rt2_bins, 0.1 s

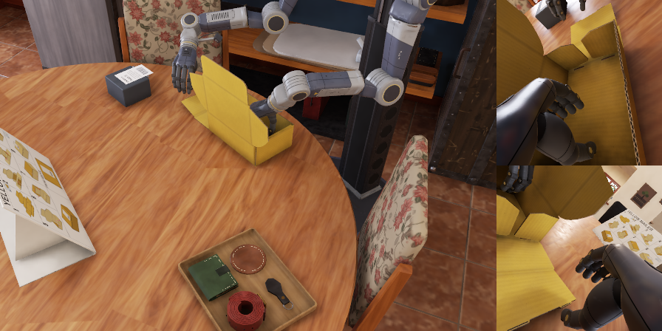R 561 -267 61, 24 33 -91, 55 73 41, 58, tips 15 11 124, 21 84 126, 4 83 125, -13 83 121, -27 84 109. L 474 53 57, -1 1 -100, -53 84 2, 52, tips 15 -14 125, 21 -81 126, 4 -81 125, -12 -81 121, -27 -83 109. Base. Camera 1182 1053 1038, -41 -61 -68, -84 54 2

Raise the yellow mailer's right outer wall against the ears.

0 129 126 122 129 127 126 111 128 130 128 128 127 128 128 128 128 128 127 128 128 127 128 128 128 117 128 128 128 115 128 128 128 128 128 128 128 128 128 128 128 128 128 128 128 128 128 128
